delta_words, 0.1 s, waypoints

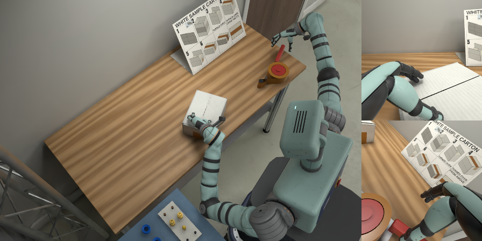R 473 1292 1155, -11 97 -23, -91 -1 42, 78, tips 13 -6 104, 18 85 106, 3 84 105. L 48 1305 749, 22 73 64, 92 8 -40, 71, tips 13 2 105, 18 -81 106, 3 -81 105. Base. Camera 1419, -3 87 49, 100 4 0

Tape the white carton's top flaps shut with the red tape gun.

R left 1 down 1 away 1 tipaway 0 close 1t500500500m500500500 L down 8 tipleft 1 close 5t497496500i499502500m499502501 B500501500
